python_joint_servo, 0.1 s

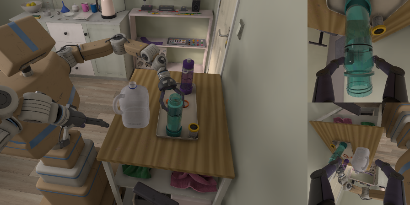R joints 143 51 -95 120 -62 36 1, 359 -166 320, 25 53 -81, -97 8 -25, 84, tips 0 -51 146, 0 50 147. L joints 103 27 -101 61 -33 29 -7, 634 111 189, 40 -71 -58, 87 49 -1, 66, tips 0 42 146, 0 -41 146. Torso joints 394. Base. Camera 658 -609 847, -13 74 -66, 99 15 -3
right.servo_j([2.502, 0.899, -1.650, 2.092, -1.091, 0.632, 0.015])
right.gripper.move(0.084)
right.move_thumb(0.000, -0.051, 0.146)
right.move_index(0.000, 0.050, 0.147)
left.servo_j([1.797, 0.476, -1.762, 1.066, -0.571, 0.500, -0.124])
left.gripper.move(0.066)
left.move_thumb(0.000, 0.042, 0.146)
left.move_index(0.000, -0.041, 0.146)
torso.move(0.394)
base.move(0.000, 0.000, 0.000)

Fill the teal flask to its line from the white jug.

right.servo_j([2.502, 0.899, -1.649, 2.093, -1.090, 0.632, 0.016])
right.gripper.move(0.085)
right.move_index(0.000, 0.050, 0.146)
left.servo_j([1.815, 0.494, -1.739, 1.128, -0.586, 0.441, -0.087])
left.gripper.move(0.051)
left.move_thumb(0.000, 0.004, 0.135)
left.move_index(0.000, 0.011, 0.126)
